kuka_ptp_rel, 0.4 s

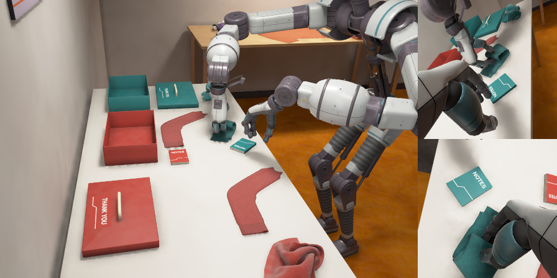R joints 106 25 -99 87 82 -77 5, 697 -35 45, -31 -51 -80, 43 68 -60, 16, tips 21 40 154, 29 76 155, 6 76 155. L joints 74 61 -58 113 83 -57 -20, 640 210 102, 1 0 -100, -46 89 -1, 41, tips 21 -28 154, 30 -88 155, 6 -89 155. Torso joints 463. Base. Camera 1267 1401 789, -29 -83 -47, -95 32 2

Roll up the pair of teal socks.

R: PTP_REL {A1 -0.91, A2 2.20, A3 1.43, A4 2.42, A5 -1.64, A6 4.12, A7 0.34}
R: GRIP(23.2)
R: SET_thumb({thumb_x 0.0, thumb_y -1.8, thumb_z -0.1})
R: SET_index({index_x 0.1, index_y 2.1, index_z -0.2})
R: SET_middle({middle_x 0.0, middle_y 4.1, middle_z -0.3})
L: PTP_REL {A1 -0.01, A2 -0.01, A3 0.00, A4 -0.05, A5 0.03, A6 0.01, A7 -0.05}
